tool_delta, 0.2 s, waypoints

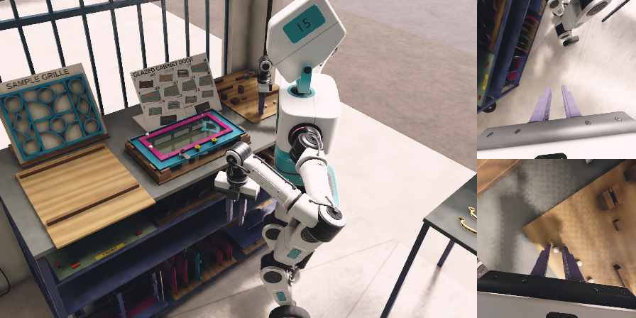R 162 1095 1823, 0 100 0, 0 0 100, 30. L 31 956 915, 0 100 0, 95 0 -30, 27. Base. Camera 1123, 3 61 79, 100 -4 0

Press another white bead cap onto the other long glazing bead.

R500500504499500500500 L500500500 B500500500
